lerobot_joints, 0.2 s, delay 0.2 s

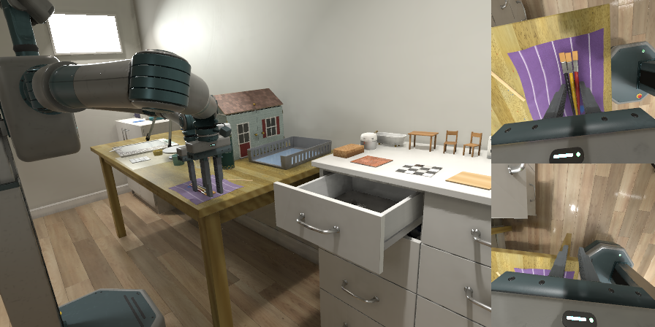R joints 90 77 -107 129 -101 77 -35, 420 -407 148, 0 0 -100, -100 1 0, 26. L joints 77 -8 -98 86 77 -83 5, 483 -186 91, 0 0 -100, -100 1 0, 34. Torso joints 667. Base. Camera -23 -1204 484, 56 78 -27, 79 -60 -9
{"right_j1.pos": 90.2, "right_j2.pos": 76.9, "right_j3.pos": -106.7, "right_j4.pos": 129.5, "right_j5.pos": -100.8, "right_j6.pos": 77.2, "right_j7.pos": -35.5, "right_grip.pos": 20, "left_j1.pos": 77.3, "left_j2.pos": -7.6, "left_j3.pos": -98.2, "left_j4.pos": 86.2, "left_j5.pos": 77.4, "left_j6.pos": -82.9, "left_j7.pos": 4.7, "left_grip.pos": 26, "t1.pos": 666.6, "forward.pos": 0.0, "left.pos": 0.0, "turn_left.pos": 0.0}

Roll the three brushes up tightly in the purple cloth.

{"right_j1.pos": 89.9, "right_j2.pos": 76.3, "right_j3.pos": -106.7, "right_j4.pos": 129.9, "right_j5.pos": -101.1, "right_j6.pos": 77.1, "right_j7.pos": -34.3, "right_grip.pos": 20, "left_j1.pos": 77.8, "left_j2.pos": -7.5, "left_j3.pos": -97.7, "left_j4.pos": 86.7, "left_j5.pos": 77.7, "left_j6.pos": -83.2, "left_j7.pos": 4.9, "left_grip.pos": 29, "t1.pos": 666.7, "forward.pos": 0.1, "left.pos": 0.1, "turn_left.pos": 0.0}
